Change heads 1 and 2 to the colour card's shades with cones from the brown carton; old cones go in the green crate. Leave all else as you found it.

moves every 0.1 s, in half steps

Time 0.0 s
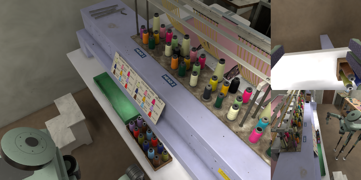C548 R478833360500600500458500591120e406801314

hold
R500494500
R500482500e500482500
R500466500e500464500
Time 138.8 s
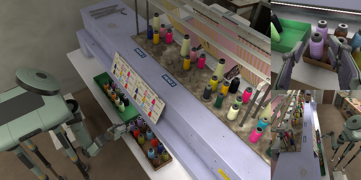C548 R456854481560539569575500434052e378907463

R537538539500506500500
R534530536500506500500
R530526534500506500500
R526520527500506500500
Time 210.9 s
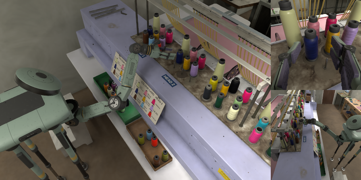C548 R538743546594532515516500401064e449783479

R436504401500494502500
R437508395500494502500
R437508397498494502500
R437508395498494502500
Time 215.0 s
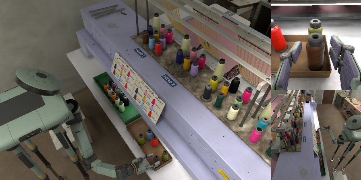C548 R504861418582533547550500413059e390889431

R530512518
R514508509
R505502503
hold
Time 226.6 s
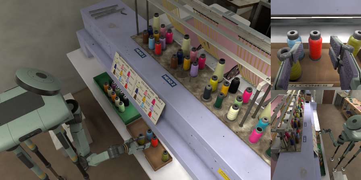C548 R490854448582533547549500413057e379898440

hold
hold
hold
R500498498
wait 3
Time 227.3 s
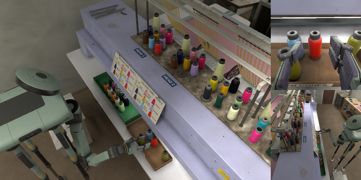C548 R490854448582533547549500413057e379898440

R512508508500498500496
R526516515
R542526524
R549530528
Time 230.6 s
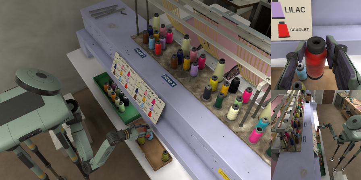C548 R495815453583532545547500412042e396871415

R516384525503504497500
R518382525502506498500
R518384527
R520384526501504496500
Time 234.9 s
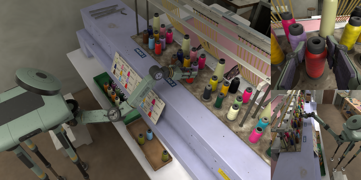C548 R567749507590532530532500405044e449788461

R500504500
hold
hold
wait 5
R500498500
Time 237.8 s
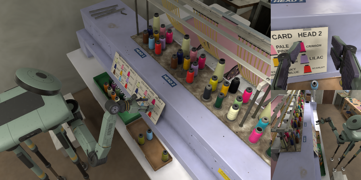C548 R497781470583542538541500409064e416827408

R466618483497494507500
R468622484497494507500
R472618484497494507500
R472622485497496507500
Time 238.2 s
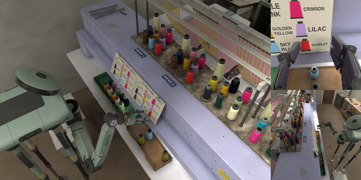C548 R491807467580546540545500411064e405850407

R475622487497496507500
R477620489497494507500
R477618489497494507500
R479618490497496505500
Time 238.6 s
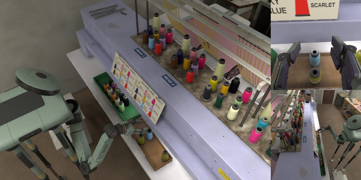C548 R486833464577549542548500412064e391873415

R482610494497496505500
R487584495
R493554495497498505500
R495528497
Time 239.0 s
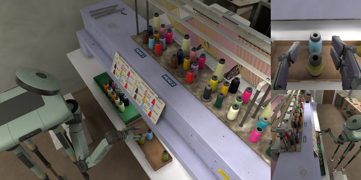C548 R483849463575551543550500413064e381888426

hold
hold
hold
R511510506
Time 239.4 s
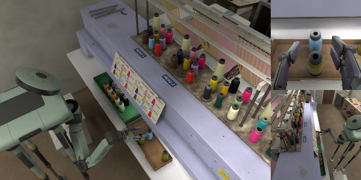C548 R483850463574552543550500413064e381888426

R523522513
R537534521
R544542525500500500495
R544540525
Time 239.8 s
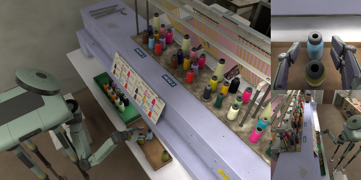C548 R492858468574552543550500414062e384890430

R540534524
R535528521
R526520515500502500461
R514510507
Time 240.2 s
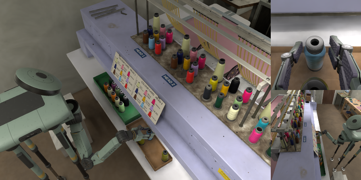C548 R498863472574552542550500413052e387892433

R503502503
hold
R500500500
hold
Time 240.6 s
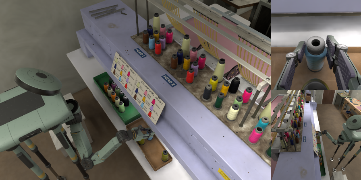C548 R498863472574552542549500413043e387892433

R502500498
R503494487
R506486472
R505480458
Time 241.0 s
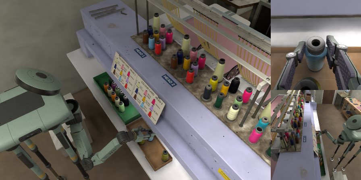C548 R499861468574552542549500413043e387890431

R502478451
R497476447
R493472446
R488448455
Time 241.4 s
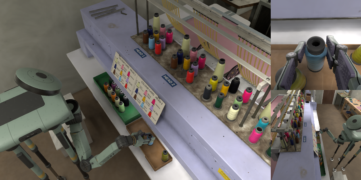C548 R498855457574552542550500413042e387886426

R487418468
R486400483
R488400490
R490422494
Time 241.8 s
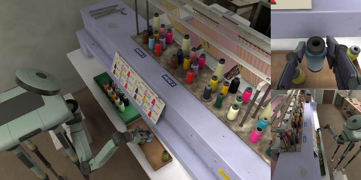C548 R496834453574552542549500413042e392873415

R495446497
R498472498
hold
hold
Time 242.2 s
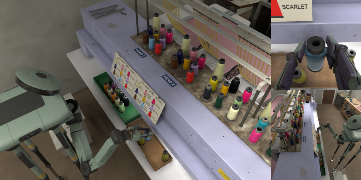C548 R495829452574552542549500413042e394867412

hold
hold
R499480504
R498456511502500498500
R497426517
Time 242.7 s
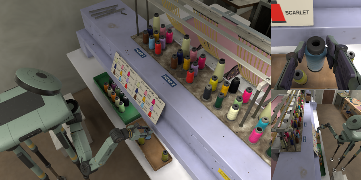C548 R495825453575551542549500413042e396864410

R499402525502502498500
R500384531501504496500
R503380534503502495500
R506380536503502495500
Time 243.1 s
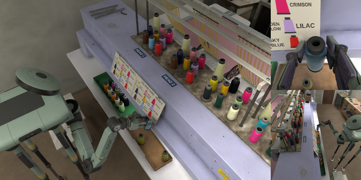C548 R495801460576549542548500412042e405845406

R508384537
R513380540501502496500
R515384540503502495500
R517386541503504495500
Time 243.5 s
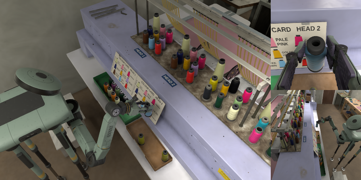C548 R497775468578548541547500412042e415822407

R522386546503504495500
R530388553503504493500
R537396558
R549406565501502494500
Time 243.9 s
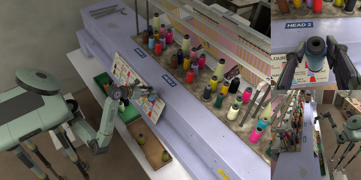C548 R504752479580545540545500411042e424800416

R559418573503504493500
R568438577
R579448583503504493500e545446584
R583464582503504493500e543462585
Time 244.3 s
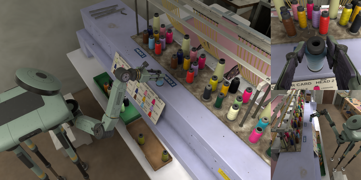C548 R518736496582543539543500410042e433784433

R588476585503504493500e542468589
R591486579
R591492572501504496500
R589498561
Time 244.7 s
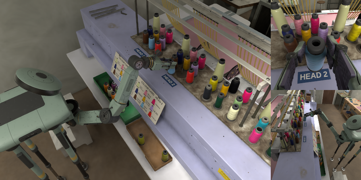C548 R537732514583540538542501409042e440776454

R584502549
R571506534
R552506522
R528504508
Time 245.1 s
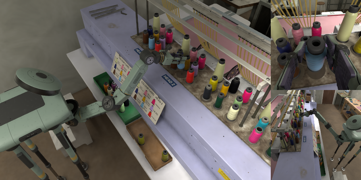C548 R552732522584540538541501409042e443772472

hold
hold
hold
hold
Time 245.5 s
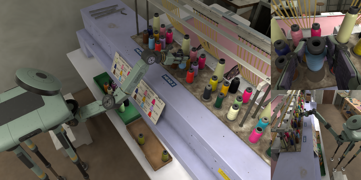C548 R553732523584539538541500409042e443772473

hold
R502518502498500502500
R507534503497500507500
R511550504496500511500
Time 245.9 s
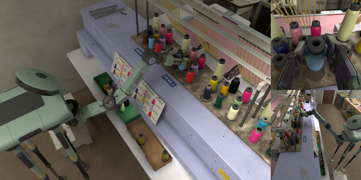C548 R554736523583541537541500409042e444773472

R510556506495500513500
R509552504494500511500
R507540503496500509500
R504528501497500507500
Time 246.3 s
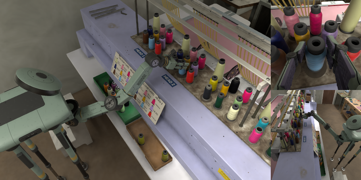C548 R556747524579549535541500409042e445776473

R502518502497500505515
R500510502
hold
hold
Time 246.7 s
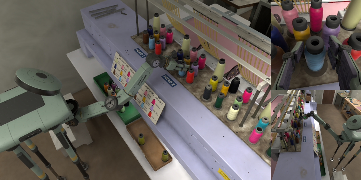C548 R556749524578551535541500409056e446776474

hold
hold
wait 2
R489490494
R473478487
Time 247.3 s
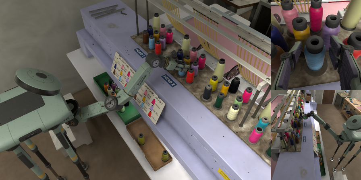C548 R555749524578552535541500409058e445776473

R455464479
R441454474502498498523
R430452468504492491500e488512425
R421456464509484484500
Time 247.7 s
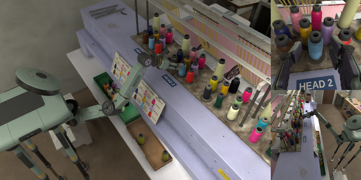C548 R543739518579548537543500410061e443776461

R414458459514478479500
R409458456515476474500
R412460460517476474500
R421466464516478478500
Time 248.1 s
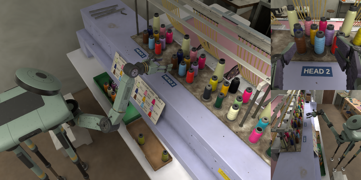C548 R524731509579529554556500417081e439787439

R439474472513482483500
R461482482510488490500
R482492492
R495496497502496500500
